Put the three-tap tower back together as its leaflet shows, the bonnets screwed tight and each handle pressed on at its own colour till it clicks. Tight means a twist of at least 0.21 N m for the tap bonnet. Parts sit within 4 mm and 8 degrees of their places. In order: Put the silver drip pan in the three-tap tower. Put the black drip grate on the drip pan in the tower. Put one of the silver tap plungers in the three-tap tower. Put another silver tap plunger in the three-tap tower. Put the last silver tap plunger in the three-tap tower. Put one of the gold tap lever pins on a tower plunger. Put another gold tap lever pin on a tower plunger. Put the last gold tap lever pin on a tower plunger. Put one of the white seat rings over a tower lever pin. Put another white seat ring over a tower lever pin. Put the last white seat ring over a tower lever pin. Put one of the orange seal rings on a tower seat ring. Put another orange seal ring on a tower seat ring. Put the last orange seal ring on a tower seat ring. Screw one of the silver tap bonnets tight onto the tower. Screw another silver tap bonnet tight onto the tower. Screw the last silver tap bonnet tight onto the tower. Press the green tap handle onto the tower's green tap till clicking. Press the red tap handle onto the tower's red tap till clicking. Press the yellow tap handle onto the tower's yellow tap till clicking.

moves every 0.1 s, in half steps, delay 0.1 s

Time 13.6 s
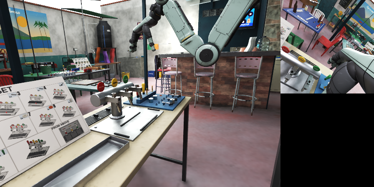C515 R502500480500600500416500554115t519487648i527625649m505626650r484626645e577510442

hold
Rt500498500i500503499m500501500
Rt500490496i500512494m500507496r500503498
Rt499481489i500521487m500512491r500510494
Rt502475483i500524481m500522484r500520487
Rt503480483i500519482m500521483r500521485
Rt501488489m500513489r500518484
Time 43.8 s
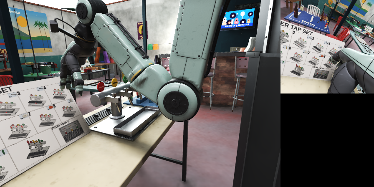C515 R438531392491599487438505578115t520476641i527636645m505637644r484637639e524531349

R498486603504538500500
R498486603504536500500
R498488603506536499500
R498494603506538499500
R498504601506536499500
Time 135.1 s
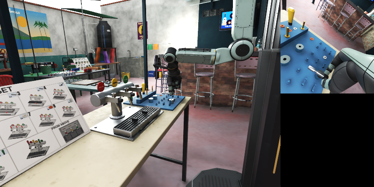C515 R547570508492599488548515587002t520543648i522573650m508554575r487552567e623506459

R440466420477500512500
R440468420477500512500
R440470420477500512500
R440470424477500512500
R443470429479500512500t504514495
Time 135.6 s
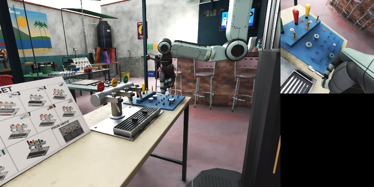C515 R531561485481593470546536582002t520543648i522573650m508554575r487552567e616506461

R449476447483500510500
R456482466489500507500
R466490485492500505500
R478496500
R488498505
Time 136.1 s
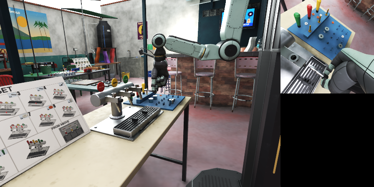C515 R518555472474587459543549576002t521543648i522573650m508554575r487552567e607506462

hold
hold
hold
R498498500500496500500
R496496500500490502500
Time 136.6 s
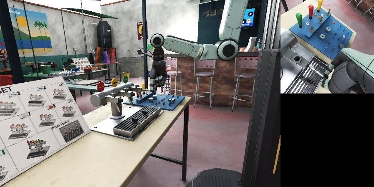C515 R516555473474587458542549576002t521543648i522573650m508554575r487552567e606506462

R494494503500490504500
R494496503
R494500503
R494500503
R494500503
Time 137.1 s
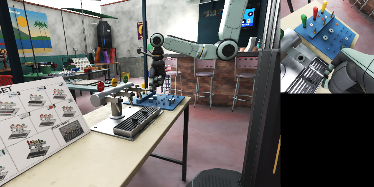C515 R515554473475587457537550578002t521543648i522573650m508554575r487552567e606506463

R494500503
R494498505
R492498505
R490498505
R498500500500500500500
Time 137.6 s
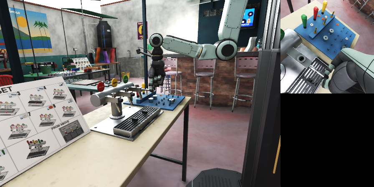C515 R514554473475587457538550578002t520543648i522574650m508554575r487552567e605506463

R502500500
hold
Rt501514496i502483494
hold
hold
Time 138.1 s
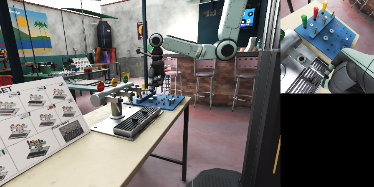C515 R514554474475587457538550578002t521542648i521573650m508554575r487552567e605506463

R508498495
R513498493
R510500495
R504500498
hold
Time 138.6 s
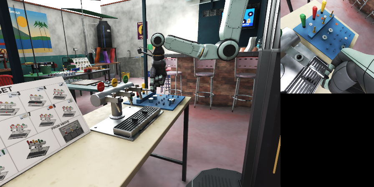C515 R516554473475587457538550578002t521542648i521573650m508554575r487552567e607506462

hold
hold
R496502502502500502500
R494502505
R492502505
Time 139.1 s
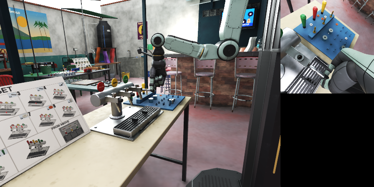C515 R516554473475587457537550578002t521542648i521573650m508554575r487552567e607506462

R492500505
R494500505
R494500505
hold
R496498502
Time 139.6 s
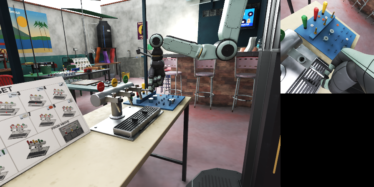C515 R514555474474587457537549579002t521542648i521573650m508554575r487552567e605506463

R496500502
R494500503
R494500503
R494500503
R494500505
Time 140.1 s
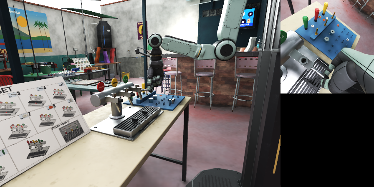C515 R512555475475587457537549579002t521542648i521573650m508554575r487552567e604506463

R490498505
R488498505
R490500505
R491500507
R490500505
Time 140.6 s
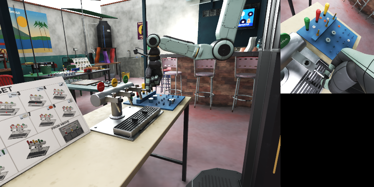C515 R510555476475587457537549579002t521542648i521573650m508554575r487552567e601505463

R490500505
R490498505
R490498505
R490500505
R491500507
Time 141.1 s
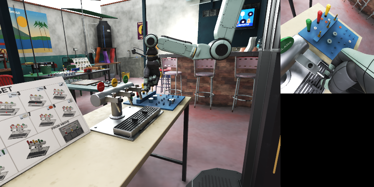C515 R507555477475587457537549579002t521542648i521573650m508554575r487552567e598505464

R489500507
R490500505
R490500505
R490498505
R490498505
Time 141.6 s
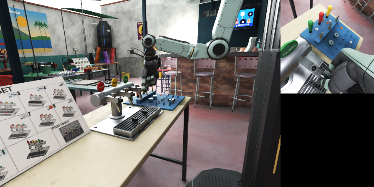C515 R504555479475587457537549579002t521542648i521573650m508554575r487552567e596504464

R490500505
R490500505
R490500505t501515495
R490500505
hold
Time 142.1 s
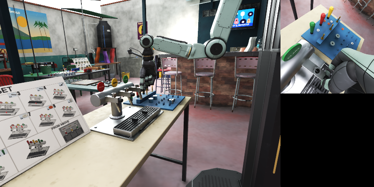C515 R502555480475587457537549579002t520542648i521573650m508554575r487552567e593504465

R500500500
R500500500
hold
hold
hold
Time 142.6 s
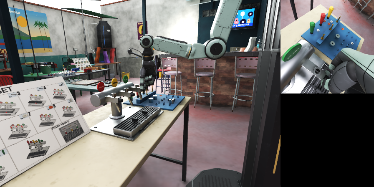C515 R502555480475587457537549579002t520542648i521573650m508554575r487552567e593504465

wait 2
R498498500
R496498502
R494498503
R492498503
hold
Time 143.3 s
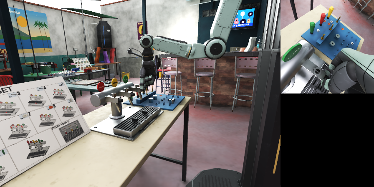C515 R502555480475587457537549578002t520542648i521573650m508554575r487552567e593503465

hold
hold
R498500500500500500500
hold
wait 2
R500500500
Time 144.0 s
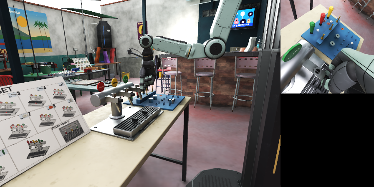C515 R502555480475587457538549578002t520542648i521573650m508554575r487552567e592503465

hold
hold
hold
R500500500
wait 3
Rt501513496i503485495
Rt500506498i501493498
Rt500499500i499500500
Ri500501500
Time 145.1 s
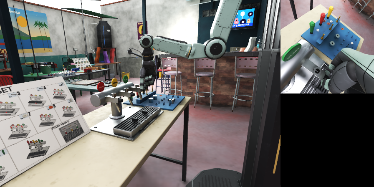C515 R502555480475587457538549578003t520542648i521573650m508554575r487552567e593503465

Ri500501500
Rt500499500
Rt500498500i500501500
Rt500493500i499506500m500500502r500499502
Rt500491500i499509499r500498506
Rt500493500i499509499m500500506r500499506
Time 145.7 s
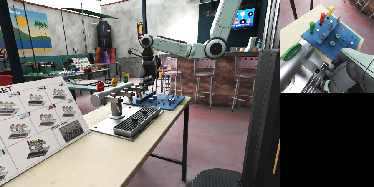C515 R502555480475587457538549578009t520537648i521577650m508554576r487552567e593503465

Ri500503500m500499510r500499507
Ri500498501m500498509r500499506
Rm500498505r500498505
Ri500498500m500500503r500499503
hold
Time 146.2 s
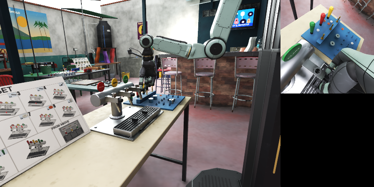C515 R502555480475587457538549578017t520531648i520583650m508552587r487549578e593503465

Rm500501502r500500501
hold
hold
R504498498t500502500i500498500
R510494495500500502500t500504500i501495500
R518490496502500500500t500504500
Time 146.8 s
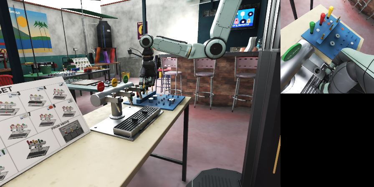C515 R502555480475587457538549578017t520531648i520582650m508552589r487548580e593504465

R524490500504500498500t500501500i500498500
R518490518507498493500t500506499i500494499m500500499r500500498
R506494540511496487500t500501500i500499500m499500500r499500500
R490498563514494483500t500504499i501496499r500500499
R480504580516494480500t500499501i500502501m500500501r500500501
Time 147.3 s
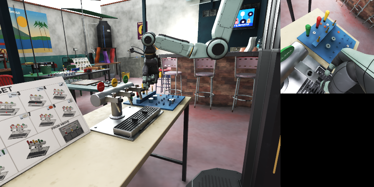C515 R507552484479590462539543582007t520537648i521575650m508552589r486548579e594504465

R473508591518494482500
R473510593518494482500
R473510593520494480500
R473512591522494482500
R476516587522494482500
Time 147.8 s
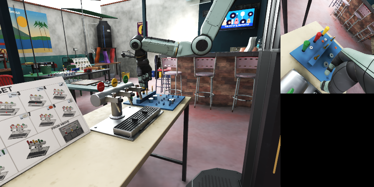C515 R501555509499597476539523589009t520536649i521577651m508552590r486548580e577498472

R480520580520494482500
R484524566517494486500
R491528547513496491500
R495530527510498495500
R497526510506498497500
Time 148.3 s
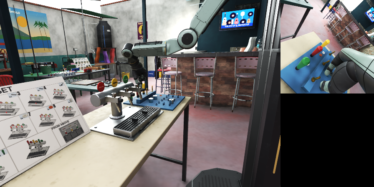C515 R497561529514599491537503593009t520536649i521577651m508552590r486548580e562489478

R500516502
hold
hold
hold
R500510500
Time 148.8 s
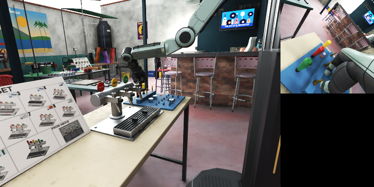C515 R497564530516599494536500593009t520536649i521577651m508552590r486548580e561488479

R502522498
R502530498
R502534498
R502530498
R504524498
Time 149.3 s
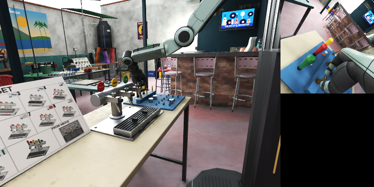C515 R497571530516599494536500593009t520536649i521577651m508552590r486548580e559487479

R502514498
hold
hold
hold
Rt500503500i500496500
Rt499506500i500493500
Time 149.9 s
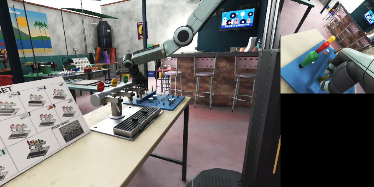C515 R497574530516599494536500593009t520536649i521577651m508552590r486548580e558486479

Rt500506500i501493500
Rt500506500i501493500
Rt500505500i501493500
Rt500505499i501493499
Rt500503499
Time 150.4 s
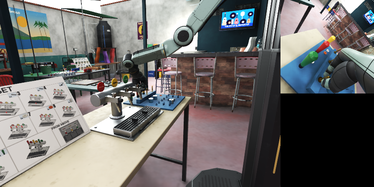C515 R497574530516599494536500593000t520543649i522568652m508552590r486548580e558486479

Rt501508497i502491496m500500498r500500498
Rt501513496i502487495m500499496r500500496
R500500500t502514495i502486494
Ri502486495m500500496r500500496
Rm500500496r500500497
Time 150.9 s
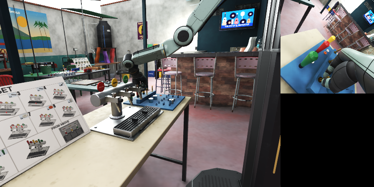C515 R497574530516599494536500593000t519545649i522566651m508552586r486548576e558486479

Rm500500496r500500497
Rt502512496m500500496r500501497
hold
R500498500m500500496r500501497
R500488500
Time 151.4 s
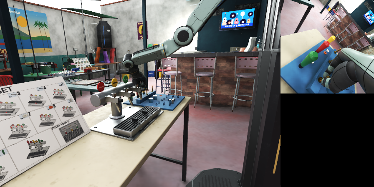C515 R497574530516599494536500593000t520545648i522567651m508552580r486549571e558486479

R500476500m500501497r500501497
R500468500
R500466500
R500468500
R500472500
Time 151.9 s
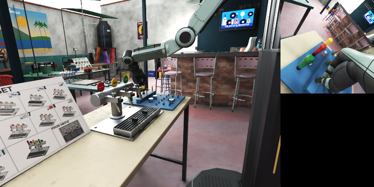C515 R497568530515599494536500593000t520545648i522566651m508553576r486551568e561488479

hold
R500496500
hold
hold
R498480480502492500500
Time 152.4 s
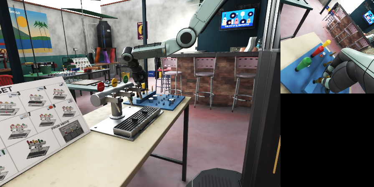C515 R497564530515599494536500593000t520545648i522566651m508553576r486551568e562489478

R496460458502482502500
R494444440502476502500
R493432432502472502500
R491426427502470502500
R491428425502468502500
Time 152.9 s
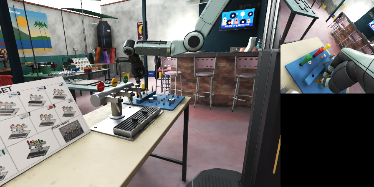C515 R496552518514599498520499598000t520545648i522566651m508553576r486551568e570495471

R488430423502470500500
R484434419502472498500
R474442416500474498500
R463454413498478496500
R457468410497480494500
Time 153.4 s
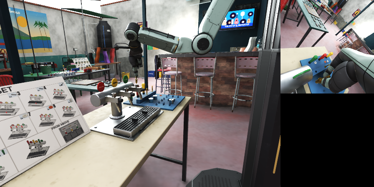C515 R492534497513599505492497600000t520545648i522566651m508553576r486551568e574497462

R455480406500480496500
R456486404500480498500
R458490402500480498500
R460494399498478500500
R462496399498478500500
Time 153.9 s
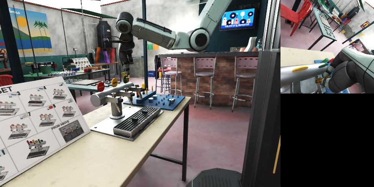C515 R481528474516598507475497597000t520545648i522566651m508553576r486551568e566492453

R464496401500478500500t503512497m500501499r500501500
R462496403500478500500
R465500411498480502500
R470504423498482502500
R480510444498486500500
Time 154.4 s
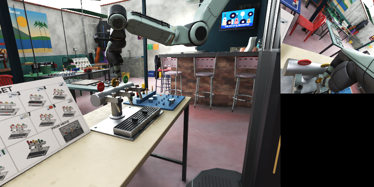C515 R470528445514598511454496589000t520545649i523566651m508554575r486551568e559487441

R487514465498492500500
R494518484
R498516496498498502500
R500510502
hold
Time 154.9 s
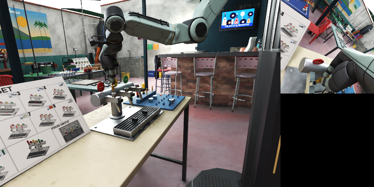C515 R466532436513598512448497585000t520545649i523566651m508554575r486551568e558484437

hold
hold
R500502498
R502506498502500498500
R504508496
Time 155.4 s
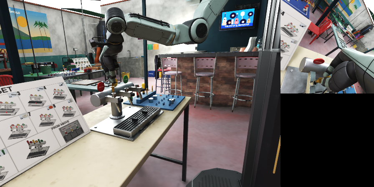C515 R466532436513598512447497585000t520545649i523566651m508554575r486551568e558485438

R502508498
R500506500
hold
R500502502
R500504502
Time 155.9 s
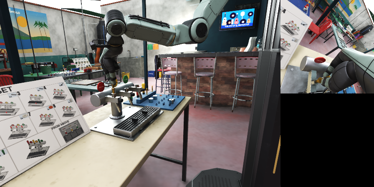C515 R467534435514598512447497585000t520545649i523566651m508554575r486551568e558484437

hold
R502504500
R502504500
R500504500
R500504500
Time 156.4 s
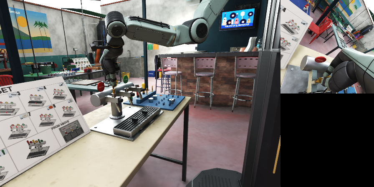C515 R467535435514598512447497585000t520545649i523566651m508554575r486551568e558485437

R500506500
R500510500
R500512500
R500510500
R500510500
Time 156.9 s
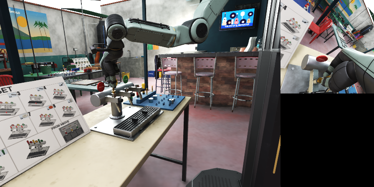C515 R467538435514598512447497585000t520545649i523566651m508554575r486551568e558485437

R500510500
R500508500t504512496
hold
hold
Rt502509497i501489496
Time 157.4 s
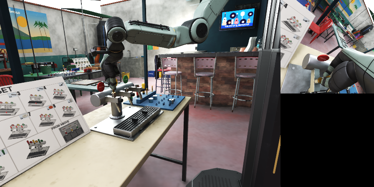C515 R467540435514598512447497585000t521545649i522567651m508554575r486551568e558485437

Rt500503499i500496499
Rt499500500i500501500
Rt501500500
Rt501499500i501501500
hold
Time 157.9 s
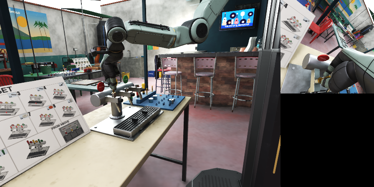C515 R467540435514598512447497585000t520544649i522568651m508554575r486551568e558485437

Rt500497500i500502500
Rt500494500i499507499m500498503r500499503
Rt499491500i498509499m500499505r500497507
Ri498508500m500499509r500497508
Ri499504500m500500507r500499507
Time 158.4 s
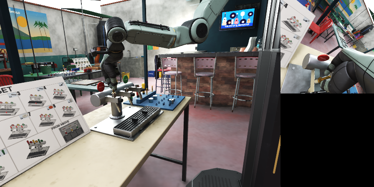C515 R467540435514598512447497585009t520536649i521576650m508552579r486549573e558485437

Rm500500504r500500505
Rm500500503
Rr500500502
Rm500500503
Rm500500503
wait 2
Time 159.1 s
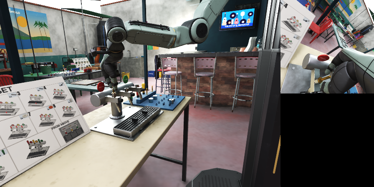C515 R467540435514598512447497585013t519534649i521579650m508552589r486549580e558485437

R500490500t500502500i500498500
R500478500t500506499i500494499m500501499r500500499
R502468504t500502500i500499500m500501500r500499500
R509462509r500500501
R522462522500498500500i500502500r500500501
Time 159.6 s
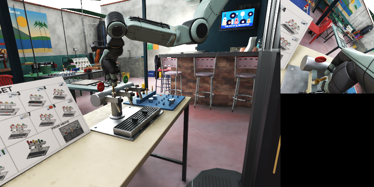C515 R467534436514598512447497585008t519537648i521576650m508553589r486548579e558485437

R538466536t500499500
R550476555498496500500
R555486573498494498500
R551500587500496498500
R541510594500496498500
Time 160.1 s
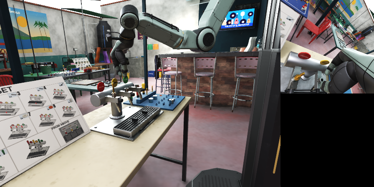C515 R479528450513599511444498583010t519536649i521577650m508553589r486548580e569493445

R534516597
R530520600500498498500
R530520602500496500500
R530520602502496500500
R530520602
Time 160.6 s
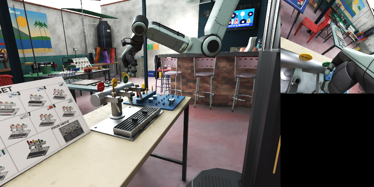C515 R488532477513599511441499581010t519536649i521577650m508553589r486548580e582500457

R530522602502498500500
R530526600500496500500
R530528598
R530532598
R530536596502498500500
